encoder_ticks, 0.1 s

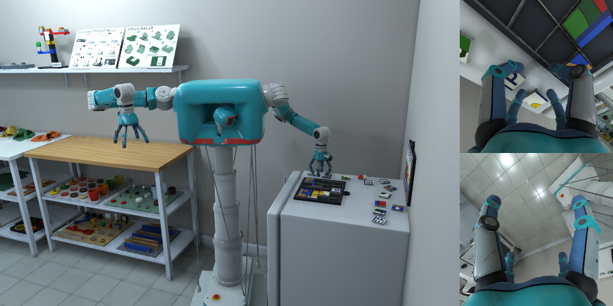R joints 49 83 -30 128 101 -102 -33, 334 -349 334, 0 0 -100, 0 100 0, 126, tips 0 -73 123, 72 0 123, 0 72 123, -72 0 123. L joints -65 11 37 127 -132 79 -58, -68 503 38, 1 0 -100, 95 -30 1, 56, tips 0 34 123, 34 0 123, 0 -35 123, -35 0 123. Torso joints 593. Base. Camera 1764 307 756, -94 -15 -31, -14 99 -4
2609,2998,1705,3502,3198,888,1671,126,0,-73,123,72,0,123,0,72,123,-72,0,123,1305,2171,2472,3488,547,2950,1393,56,0,34,123,34,0,123,0,-35,123,-35,0,123,593,0,0,2048

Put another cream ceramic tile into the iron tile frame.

2612,2998,1705,3502,3200,886,1672,126,0,-73,123,72,0,123,0,72,123,-72,0,123,1335,2160,2549,3423,580,2973,1284,56,0,34,123,35,0,123,0,-36,123,-35,0,123,592,0,0,2048
